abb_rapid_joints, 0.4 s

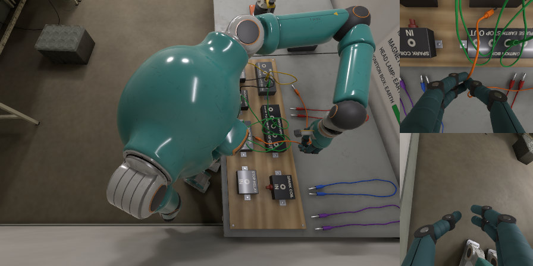R joints 21 0 125 24 90 41 20, -128 -315 360, -67 7 -74, -38 82 43, 17, tips 0 -18 145, 12 16 146, -12 16 146. L joints 86 64 -67 125 87 -89 18, 383 156 905, 1 0 -100, -46 89 0, 0, tips 0 4 146, 12 -4 147, -12 -5 147. Torso joints 452. Base. Camera 193 -199 1580, -22 29 -93, 86 50 -5
T_ROB_R: MoveAbsJ [21.5,-0.5,125.0,23.7,90.1,41.4,19.9], vmax, fine, tool0;
T_ROB_R: g_MoveTo 16.6;
T_ROB_R: Set_thumb [0.0,-17.6,145.4];
T_ROB_R: Set_index [11.5,16.2,146.5];
T_ROB_R: Set_middle [-11.5,16.2,146.5];
T_ROB_L: MoveAbsJ [86.1,63.6,-67.0,125.3,86.7,-88.6,18.3], vmax, fine, tool0;
T_ROB_L: g_MoveTo 0.0;
T_ROB_L: Set_thumb [0.0,4.0,145.9];
T_ROB_L: Set_index [11.5,-4.1,147.0];
T_ROB_L: Set_middle [-11.5,-5.3,147.0];
Set_torso [452.0];
Set_base [0.0,0.0,0.0];

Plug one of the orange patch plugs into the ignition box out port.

T_ROB_R: MoveAbsJ [20.9,0.0,124.5,22.3,89.5,41.6,21.1], vmax, fine, tool0;
T_ROB_R: g_MoveTo 16.7;
T_ROB_R: Set_thumb [0.0,-17.5,145.4];
T_ROB_R: Set_index [11.5,16.0,147.0];
T_ROB_R: Set_middle [-11.5,16.0,147.0];
T_ROB_L: MoveAbsJ [93.5,63.7,-63.2,126.9,96.2,-93.1,21.9], vmax, fine, tool0;
T_ROB_L: g_MoveTo 0.2;
T_ROB_L: Set_thumb [0.0,-12.1,138.2];
T_ROB_L: Set_index [11.5,8.2,141.2];
T_ROB_L: Set_middle [-11.5,7.0,141.8];
Set_base [0.0,0.1,0.0];
